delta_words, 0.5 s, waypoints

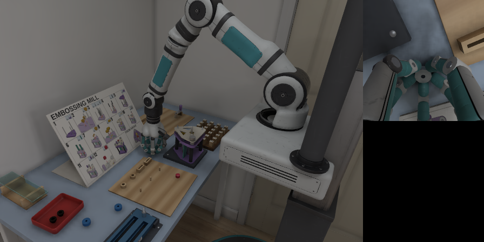R -95 669 979, 0 100 -1, -96 0 26, 23, tips 0 -19 146, 18 -6 147, 11 15 146, -12 16 146, -19 -6 147. Base. Camera 686, 2 46 89, 100 -5 0

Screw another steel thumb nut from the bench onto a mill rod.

R up 60 close 17t500511495i485505491m490486491r509488492l516505491 B500500500
